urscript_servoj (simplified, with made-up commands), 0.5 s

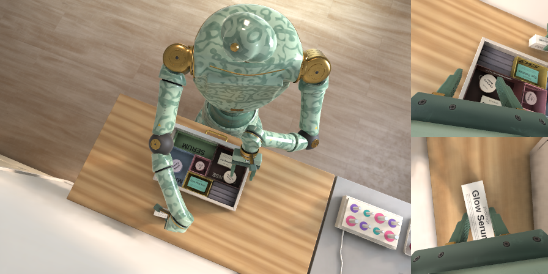R joints 78 15 -72 41 88 -115 -17, 627 -275 811, -6 -34 -94, -98 18 0, 39. L joints 49 14 -61 125 67 -140 -67, 453 25 911, 59 -10 -80, -16 -99 0, 69. Torso joints 285. Base. Camera 601 -109 2094, -25 -2 -97, -6 100 -1
right: servoj([1.3569, 0.2593, -1.2484, 0.7122, 1.5365, -2.0004, -0.2900])
right: rq_move(164)
left: servoj([0.8607, 0.2466, -1.0611, 2.1805, 1.1686, -2.4391, -1.1687])
left: rq_move(94)
set_torso([0.285])
set_base([0.000, 0.000, 0.0000])

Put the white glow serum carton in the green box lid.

right: servoj([1.3570, 0.2555, -1.2494, 0.7022, 1.5314, -1.9915, -0.2987])
right: rq_move(174)
left: servoj([0.8368, 0.4059, -0.9399, 2.3505, 1.4365, -2.7820, -0.7813])
set_base([0.000, 0.000, -0.0001])
